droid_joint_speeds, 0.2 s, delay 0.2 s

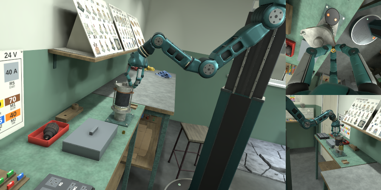R joints 54 33 84 -9 -75 -168, 383 -448 215, 1 -3 -100, -40 92 -3, 11, tips 0 -14 153, 12 7 154, -12 7 154. Torso joints 812. Base. Camera 1142 63 462, -82 -48 -31, -55 82 18

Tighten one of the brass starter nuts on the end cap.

[-0.04, 0.01, -0.03, -0.25, -0.04, 0.39, 1.00, 0.000, 0.008, -0.005, -0.009, -0.006, -0.008, 0.011, -0.008, -0.010, 0.000, 0.000, 0.000, 0.00]
